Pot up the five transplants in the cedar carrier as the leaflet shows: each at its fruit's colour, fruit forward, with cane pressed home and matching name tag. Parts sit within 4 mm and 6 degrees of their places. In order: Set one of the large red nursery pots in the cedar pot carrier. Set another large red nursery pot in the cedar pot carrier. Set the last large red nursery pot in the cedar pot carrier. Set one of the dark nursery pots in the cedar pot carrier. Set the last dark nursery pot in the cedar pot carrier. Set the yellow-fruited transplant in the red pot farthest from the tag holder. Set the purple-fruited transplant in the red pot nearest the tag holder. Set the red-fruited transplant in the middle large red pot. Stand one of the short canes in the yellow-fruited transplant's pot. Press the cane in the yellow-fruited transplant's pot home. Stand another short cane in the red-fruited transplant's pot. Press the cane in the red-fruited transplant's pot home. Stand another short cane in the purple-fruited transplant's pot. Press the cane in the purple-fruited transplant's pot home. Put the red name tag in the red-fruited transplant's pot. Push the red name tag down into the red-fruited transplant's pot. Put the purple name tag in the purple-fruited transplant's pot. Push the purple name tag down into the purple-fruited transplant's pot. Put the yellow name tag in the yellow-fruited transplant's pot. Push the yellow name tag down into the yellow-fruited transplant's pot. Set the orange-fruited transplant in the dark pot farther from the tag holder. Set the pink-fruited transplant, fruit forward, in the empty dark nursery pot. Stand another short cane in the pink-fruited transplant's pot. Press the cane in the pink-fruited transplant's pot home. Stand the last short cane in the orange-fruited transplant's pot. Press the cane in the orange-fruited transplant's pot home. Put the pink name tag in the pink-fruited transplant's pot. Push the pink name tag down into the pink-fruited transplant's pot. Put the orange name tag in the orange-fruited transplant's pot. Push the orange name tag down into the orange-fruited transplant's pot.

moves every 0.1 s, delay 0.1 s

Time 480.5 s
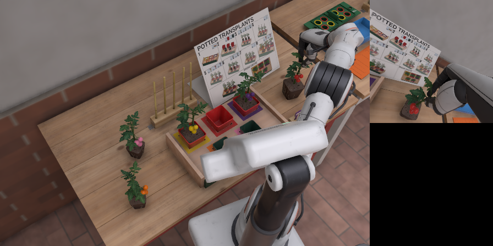C554 R620780526498600506472493596000t521552676i523576678m509564589r486561580l469560572e590680407

R499489496
R499485492i502491497
R498480488t501509497i502490496
R497475483
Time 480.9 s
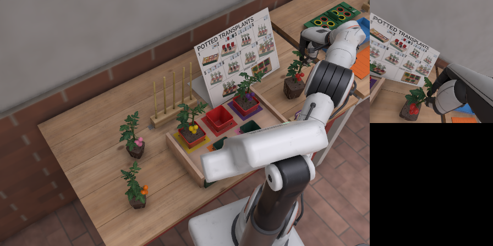C554 R620775524498600507473493596000t521553676i524576678m509564589r486561580l469560572e589677405

R496472478i501491497
R496469472
R495467467
R493467463
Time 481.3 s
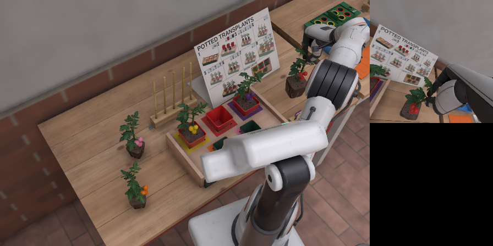C554 R619763514499600508473492596000t521553676i523577678m509564589r486561580l469560572e586668396

R490467460
R487468460
R484469460498498501500
R480472461498497501500
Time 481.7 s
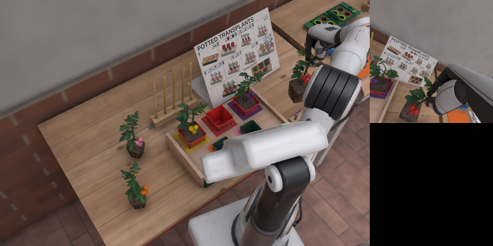C554 R614749497499600508473492596000t521553676i523577678m509564589r486561580l469560572e579656380

R475474462498496501500
R470478465498496500500
R466481468498495501500
R461485471498494501500
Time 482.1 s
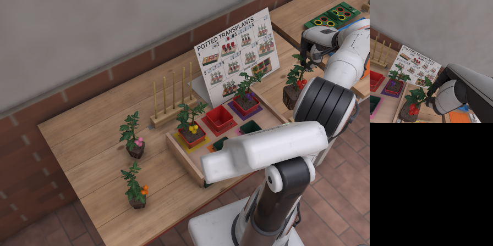C554 R603739482499600508468492594000t521553676i523577678m509564589r486561580l469560572e569649365

R457488474498494501500
R454492478499494501500
R452495481499493501500
R451498484499493501500
